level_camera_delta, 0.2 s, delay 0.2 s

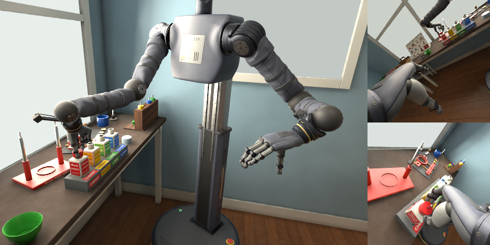R -403 430 836, 0 100 0, -13 0 99, 36, tips 9 21 124, 24 72 125, 6 72 125, -10 43 56, -22 42 51. L 247 347 619, -26 96 -1, 96 26 2, 96, tips 15 12 123, 21 -106 124, 4 -106 125, -13 -107 122, -28 -104 102. Base. Camera 1362, 1 33 94, 100 -4 0

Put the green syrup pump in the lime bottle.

R500494500500500500520t504490500i500510500m500510500r500498506l500498506 L500500500 B500500500
